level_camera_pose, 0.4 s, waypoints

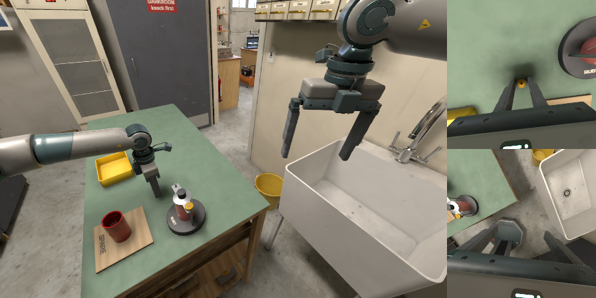R 218 258 330, 0 100 0, 100 0 -7, 128. L -274 563 470, 0 100 -1, 54 -1 -84, 36. Base. Camera 1439, 0 60 80, 100 0 0
R555564333500600500600500493128 L431641367500600499554499416036 B500500500

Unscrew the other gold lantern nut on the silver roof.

R555565333 L431636367500600500555500416036
